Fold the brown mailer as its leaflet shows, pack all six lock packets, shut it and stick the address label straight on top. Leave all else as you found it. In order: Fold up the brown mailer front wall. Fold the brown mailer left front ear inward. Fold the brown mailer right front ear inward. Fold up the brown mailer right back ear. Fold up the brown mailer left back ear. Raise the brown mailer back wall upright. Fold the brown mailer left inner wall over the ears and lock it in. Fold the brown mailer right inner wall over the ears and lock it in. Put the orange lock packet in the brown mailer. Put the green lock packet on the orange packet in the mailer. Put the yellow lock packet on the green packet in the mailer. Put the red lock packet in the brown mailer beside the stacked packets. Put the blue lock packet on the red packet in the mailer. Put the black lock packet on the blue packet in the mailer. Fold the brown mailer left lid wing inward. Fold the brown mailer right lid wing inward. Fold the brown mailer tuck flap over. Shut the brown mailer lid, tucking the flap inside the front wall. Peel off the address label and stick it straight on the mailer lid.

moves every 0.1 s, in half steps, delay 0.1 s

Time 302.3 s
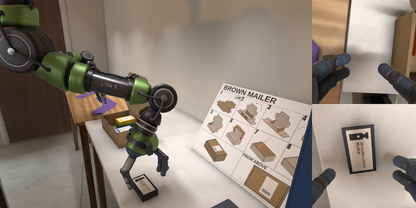C519 R495597365507600505585491552082t500450645i512549646m488549646e425508369 L428582503526597503550490414040t500529645i512472647m488472647e349509454

R497548500t500506500i500495500m500495500
R496544501t500505500i500495500m500495500
R497534500t500505500i500495500m500495500
R497522500t500505500i500495500m500495500
Rt500505500i500495500m500495500
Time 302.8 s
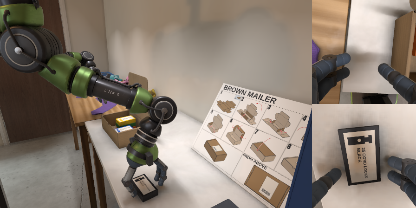C519 R494606366507600505584492553065t500459645i512541646m488541646e429508369 L428582503526597503550490414040t500529645i512472647m488472647e349509454

Rt500505500i500495500m500495500
Rt500505500i500495500m500495500
Rt500505500i500495500m500495500
Rt500505500i500495500m500495500
Rt500505500i500495500m500495500
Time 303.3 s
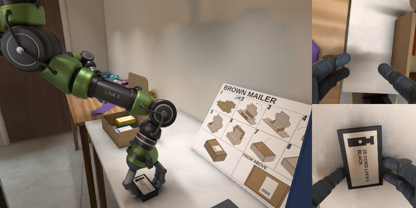C519 R494607366507600505584491553051t500466645i512534646m488534646e430508369 L428582503526597503550490414040t500529645i512472647m488472647e349509454

Rt500502500i500498500m500498500
Rt500507498i500495499m500495499
R499494501t500512497i500491498m500491498
R497466505500502500500t500513497i500490498m500490498
R493436517500508500500t500513497i500489498m500489498
R480434553500538500500
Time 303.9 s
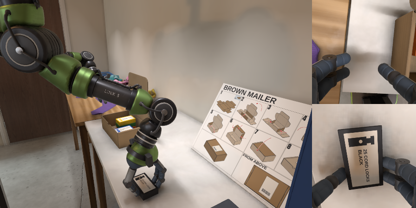C519 R494605366507600505584492553047t500468645i512532646m488532646e429508369 L428582503526597503550490414040t500529645i512472647m488472647e349509454

R466448594501574499500
R451466629500600500500
R444472648500608500500
R438470654501604501500
R435462653504596502500
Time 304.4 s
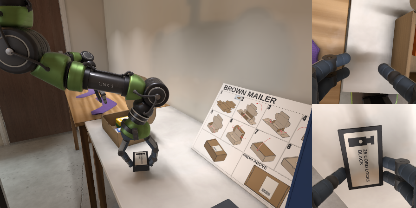C519 R488596386510599499599490504047t500468645i512532646m488532646e421509369 L428582503526597503550490414040t500529645i512472647m488472647e349509454

R433456650504590502500
R433450650504588502500
R433452650504586502500
R431456652504584502500
R430466653504574502500
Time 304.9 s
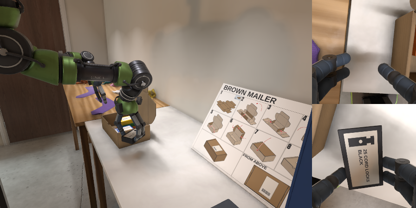C519 R476588415509599493584489447047t500468645i512532646m488532646e415509367 L428582503526597503550490414040t500529645i512472647m488472647e349509454

R428476654504564502500
R428488654506552500500
R431496649506544500500
R447500609506532500500
R469500565
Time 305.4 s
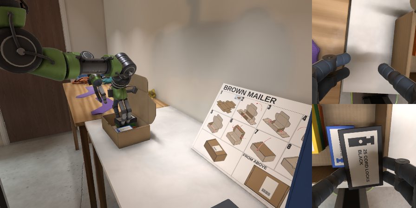C519 R463584445506599491558489419047t500468645i512532646m488532646e417509368 L428582503526597503550490414040t500529645i512472647m488472647e349509454

R486500526504508502500
hold
R499500501
hold
R499506499
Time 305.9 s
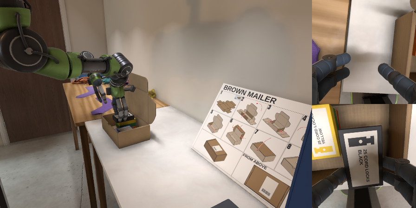C519 R460585450504600492553491416047t500468645i512532646m488532646e418509370 L428582503526597503550490414040t500529645i512472647m488472647e349509454

R499534499
R499566499
R499572499
R499558499
R499532499
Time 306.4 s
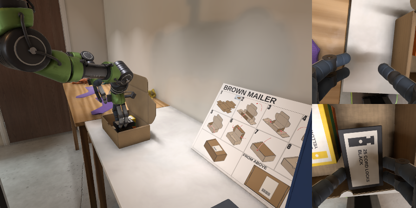C519 R460593450504600492553491416047t500468645i512532646m488532646e420509372 L428582503526597503550490414040t500529645i512472647m488472647e349509454

hold
hold
hold
hold
R499500499t500506499i500495499m500495499
Rt500500501i500499500m500499500
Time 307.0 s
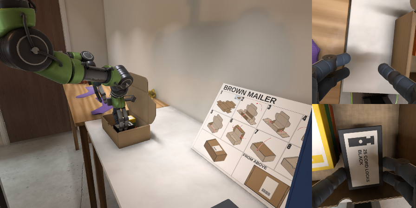C519 R460596450504600493553491416047t500468645i512532646m488532646e420509373 L428582503526597503550490414040t500529645i512472647m488472647e349509454

Rt500498500i500502500m500502500
Rt500498500i500503500m500503500
Rt500497499i500504500m500504500
Rt500494500i500505500m500505500
hold
hold
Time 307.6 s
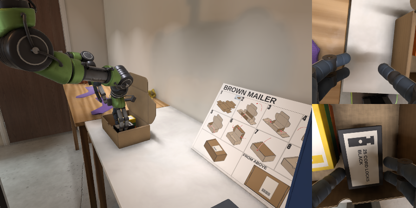C519 R460596450504600493553491416056t500464645i512536646m488537646e420509373 L428582503526597503550490414040t500529645i512472647m488472647e349509454

hold
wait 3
R499452499
R499414499
R499412499
hold
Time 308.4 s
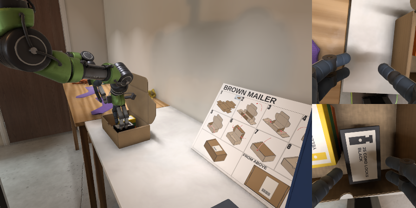C519 R460591450504600493553492416062t500460645i512539646m488539646e419509372 L428582503526597503550489414040t500529645i512472647m488472647e349509454

hold
hold
hold
hold
hold
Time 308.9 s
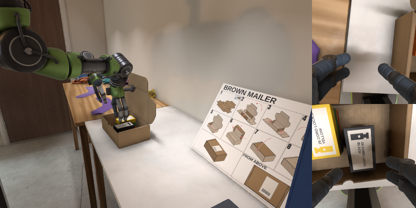C519 R460585450504600493553491416062t500460645i512539646m488539646e418509370 L428582503526597503550490414040t500529645i512472647m488472647e349509454

R499498499
L497496497
hold
L497498497
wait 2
B496499496
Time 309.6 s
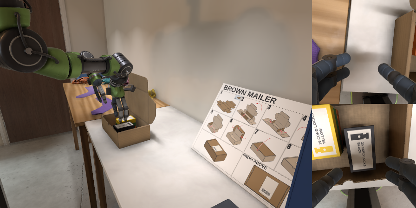C519 R460584450504600493553491416062t500460645i512539646m488539646e418509370 L428582503526597503550490414040t500529645i512472647m488472647e348509454

B484498485
B470497474
B464496469
B470496474
B484498486
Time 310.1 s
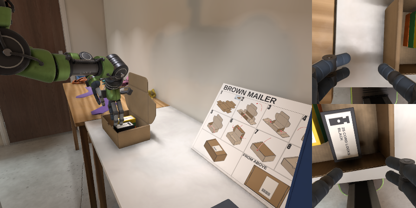C519 R456585438504600492548491413062t500460645i512539646m488539646e409509360 L427583492526597501545489411040t500529645i512472647m488472647e344509448

hold
hold
L513508515499500501500
hold
L491494492
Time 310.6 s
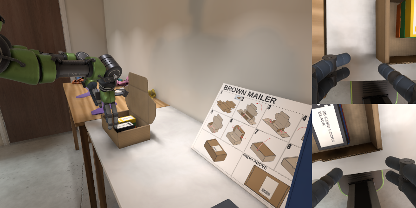C519 R454585433504600492545491411062t500460645i512539646m488539646e405509357 L427583488526597501543489410040t500529645i512472647m488472647e343509446

hold
hold
hold
hold
hold
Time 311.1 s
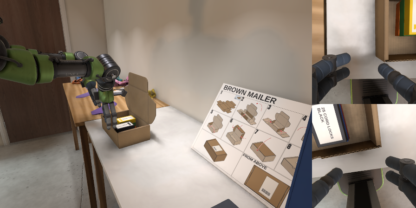C519 R453584432504600493546492411062t500460645i512539646m488539646e405509356 L426582487526596502543490410040t500529645i512472647m488472647e342509446

hold
hold
hold
R514502494516496477500t500508500i500492500m500492500 L529488519515512478500t500506500i500494500m500494500
R532508495533492457500t500512500i500488500m500488500 L562482542529522458500
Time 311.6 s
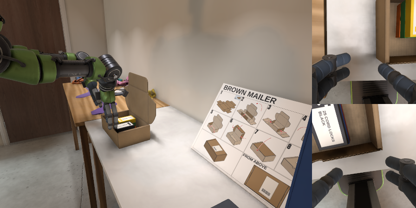C519 R454584433504600492546491411062t500460645i512539646m488539646e405509356 L426582488526597501543490410040t500529645i512472647m488472647e343509446

R546512492545488438500t500512500i500488500m500488500 L589474563539532441500
R552512492550488429500t500502500i500498500m500498500 L597472567544534434500i500497500
R552512489552488428500t500506499i500495499m500495499 L597470567545534432500
R551512487551488429500t500501500i500499500m500499500 L592472565544534434500
R538510486538492445500t500507499i500495499m500495499 L568478551534526450500
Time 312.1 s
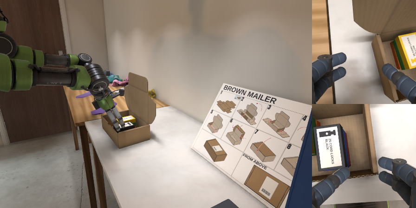C519 R462586433538591520550498413041t500471645i512529646m488529646e395508346 L442578498559580514523500403051t500535645i512466647m488467647e346509450

R525506488t500500501i500500501m500500501 L542486531
Rt500505499i500496499m500496499
Rt500499501i500500501m500499501
Rt500499500
L499498499501500499500
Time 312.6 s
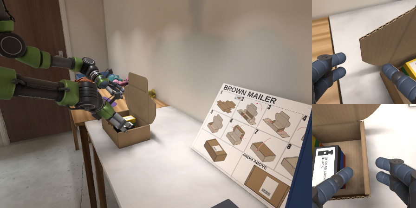C519 R468587432556575535553500415031t500476645i512524646m488524646e391507342 L452575505576563517513510401052t500535645i512466647m488466647e351508454

hold
hold
R511528505t500502500i500497499m500497499
R523554511t500505500i500494499m500494499
R529568513i500494500m500494500
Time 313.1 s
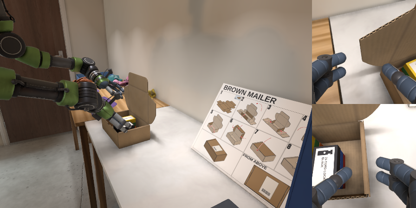C519 R468588432556575535553500415033t500474645i512525647m488524647e392507343 L452575505576562517513511401052t500535645i512466647m488466647e351509454

R527562512t500504500
R517542508t500504500i500496500m500496500 L500498497
R510522504t500504500i500495500m500495500 L498498496
Rt500504500i500495500m500495500
Rt500504500i500495500m500495500
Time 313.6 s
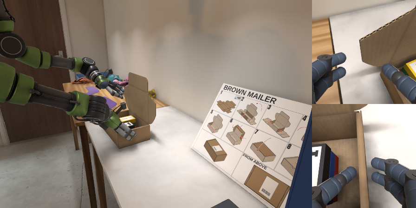C519 R473599434556575535553500415019t500481645i512518647m488517647e399509350 L452575505576562517513511401052t500535645i512466647m488466647e351509454

R499500499t500504500i500495500m500495500
Rt500504500i500495500m500495500
Rt500504500i500495500m500495500
Rt500499500i500495500m500495500 L500498497
R499506499t500501500i500499500m500498500
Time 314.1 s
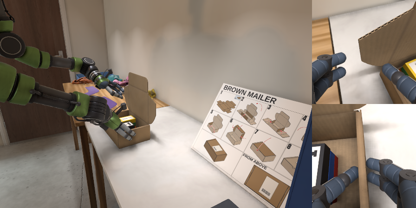C519 R473599434556575535553500415008t500486646i512511647m488511647e399509351 L452575505576562517513511401052t500535645i512466647m488466647e351509454

R499514499t500511495i500492496m500492496 L501498496
R499520499t500521490i500485493m500485492 L512498490
R499524499t500526485i500480490m500479489 L525500482
R497522497 L530500471
R497522497t500524487 L523500461500498500500
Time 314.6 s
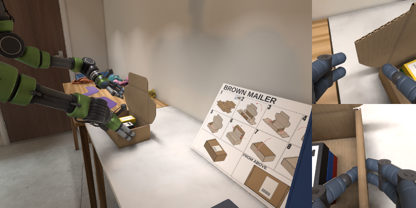C519 R473600434557574536553500415003t500488644i512509646m488509646e400509351 L453575504576562517513511401052t500535645i512466647m488466647e351508454

R497520497499500501500 L497500451497496497500
L473500444496494496500
L459502436493492493500
L463500429490490490500i500502500
L488496414480482484500
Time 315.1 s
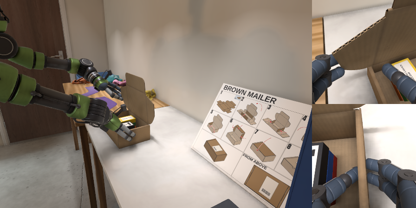C519 R473601434558573536553500415003t500489644i512509646m488509646e400509352 L452575495577561518516509402055t500535645i512463647m488464647e346509449

L516490402471476478500i500505499m500504499
L551488405471476475500i500507499m500506499
L577488422475478477500i500508499m500505500
L598492452487486479500i500508499
L608498479495494485500m500501501
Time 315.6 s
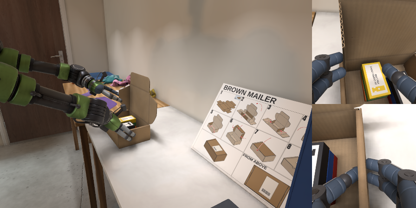C519 R473601434558573536553500415003t500489644i512509646m488509646e401509352 L456573478581554521530491405052t500535645i512464647m488467646e337508444

L605506503500498489500i500506499m500499500
L594510515m500498500
L567510517m500498500
L531506510i500502500
L469496492499502504500
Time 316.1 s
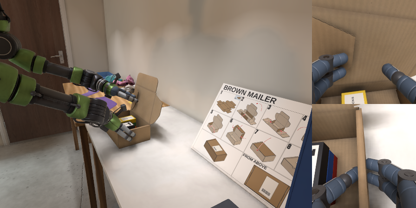C519 R473601434558573536553500415003t500489644i512509646m488509646e400509352 L474573477585548523533487406050t500535645i512469645m488467646e351509451

L409488480495502509500i500500501
L373488495492500514500i500498501
L365490518489500517500i500496501
L371494529486500523500i500496501
L386500524484500526500
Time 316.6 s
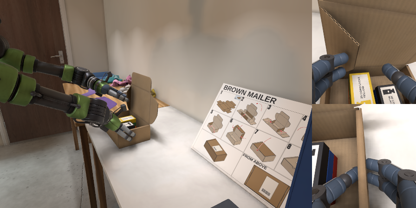C519 R473601434558573536553500415003t500489644i512509646m488509646e400509352 L459572476582553521533486407050t500535645i512469646m488466646e339509445

L418502513486500523500i500498500
L453502505
hold
hold
hold
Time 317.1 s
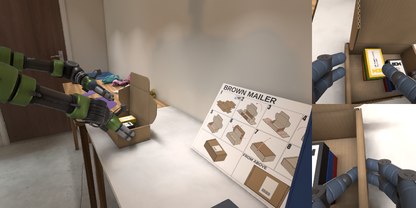C519 R473601434558573536553500415003t500489644i512509646m488509646e400509352 L444572479575564516535483408052t500535645i512466647m488466646e332507439

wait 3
L503502503
L506504503
hold
L506502503
hold
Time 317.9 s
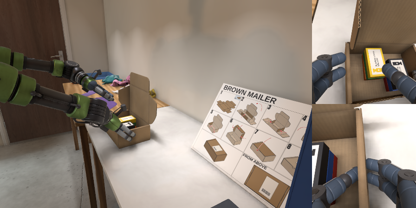C519 R473601434558573536553500415003t500489644i512509646m488509646e400509352 L444572479575565516535483408052t500535645i512466647m488466646e332507439

hold
hold
R499510499t500515493i500488495m500488495 L499510501503496503500t500495500i500505500m500505500
R501500499t500503499i500498499m500498499 L496520499504494507500
R501494499t500499500i500501500m500501500 L493528499504490510500i500505500
R501490499t500498500i500502500m500502500 L491530497506490511500t500495500i500505500m500505500
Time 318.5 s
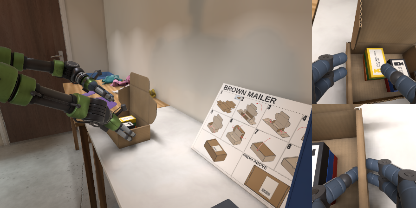C519 R473600434557574535553500415004t500488644i512510646m488510646e400509352 L444573480574565518536484408046t500532645i512469647m488469646e332507439

R500490500t500497500i500503500m500503500 L489532497506490511500t500495500i500505500m500505500
R497486497t500494500i500508500m500508500 L489532497506490511500t500493499i500505499m500505499
R484462491t500483500i500516500m500516500 L487532496506488511500t500498500i500502500m500502500
R475432482t500480501i500520500m500520500 L489530497506488511500t500494498i500505499m500505499
R499410480501488493500t500485501 L490530496507488513500t500501501i500500501m500500501
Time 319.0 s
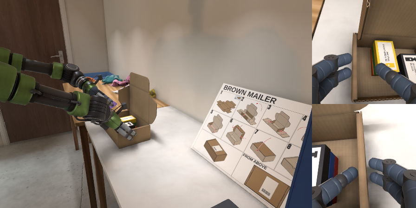C519 R473598434557575535553500415021t500480644i512518646m488518646e399509350 L442580480567570525544490411033t500525645i512475646m488475646e331507439

R533406482503474489500t500493501m500510500 L490530496507490513500t500502501
R579418487504460482500i500504500 L490532496507490513500i500498500
R610432494505450477500 L490530499507490510500i500499500m500499500
R629442498505446474500 L494522500504492507500
R630448499504448476500
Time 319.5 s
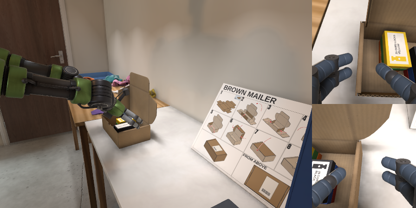C519 R480582432555569546567497426051t500465645i512533646m488534646e395508349 L440586479559574533551498414034t500526646i512475647m488475647e330507441

R596462498502462483500 L499506499
R555476497501478490500
hold
hold
hold
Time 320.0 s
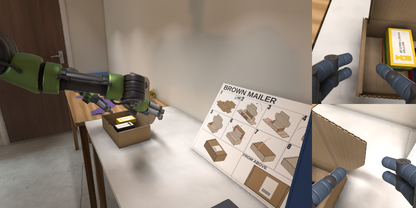C519 R498575432549562561582490444052t500465645i512533646m488534646e410509357 L440588479557574535552500415034t500526646i512475647m488475647e330507441

hold
hold
hold
L499498499
R497502500 L496498499
